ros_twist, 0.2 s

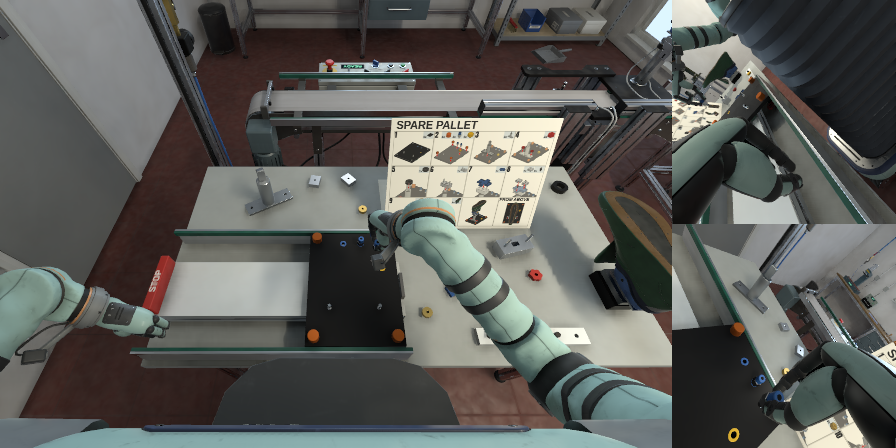R 400 -86 176, -1 0 -100, 92 38 -1, 4, tips 13 27 104, 14 48 105, 5 38 53. L 223 347 125, 0 0 -100, -1 100 0, 0, tips 12 -31 104, 13 -48 106, 6 -36 62. Base. Head 0 54. Camera 73 1 718, 57 0 -82, 0 -100 0

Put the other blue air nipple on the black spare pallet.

right_twist: {linear: {x: 0.122, y: 0.138, z: -0.069}, angular: {x: 0.00, y: -0.02, z: 0.25}}
right_gripper: {position: 0.000}
right_thumb: {thumb_x: 0.000, thumb_y: 0.000, thumb_z: 0.000}
right_index: {index_x: 0.000, index_y: 0.000, index_z: 0.000}
right_middle: {middle_x: 0.000, middle_y: 0.000, middle_z: 0.000}
left_twist: {linear: {x: 0.001, y: 0.002, z: -0.001}, angular: {x: 0.00, y: 0.00, z: 0.00}}
left_gripper: {position: 0.000}
left_thumb: {thumb_x: 0.000, thumb_y: 0.000, thumb_z: 0.000}
left_index: {index_x: 0.000, index_y: 0.000, index_z: 0.000}
left_middle: {middle_x: 0.000, middle_y: 0.000, middle_z: 0.000}
cmd_vel: {linear: {x: 0.000, y: 0.000}, angular: {z: 0.00}}
head: {pan: 0.00, tilt: 0.00}
